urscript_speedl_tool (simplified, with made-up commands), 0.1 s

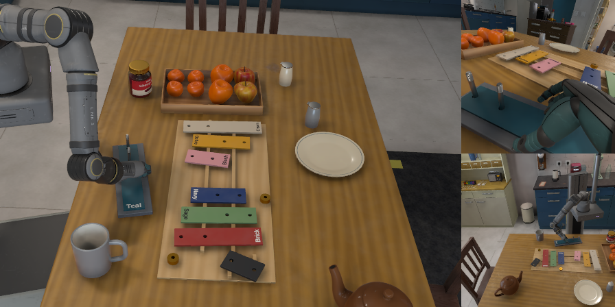R -201 1004 1099, -11 80 58, 98 -1 20, 47, tips 13 -2 104, 13 79 105, 5 36 62. Base. Camera 1027, 3 64 77, 100 -5 0

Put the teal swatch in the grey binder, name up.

speedl(in_tool([0.080, 0.001, -0.102, 0.00, 0.00, 0.00]), a=5)
rq_move(104)
set_thumb([0.005, 0.018, 0.002])
set_index([0.000, 0.000, 0.000])
set_middle([0.000, 0.000, 0.000])
set_base([0.000, 0.000, 0.00])
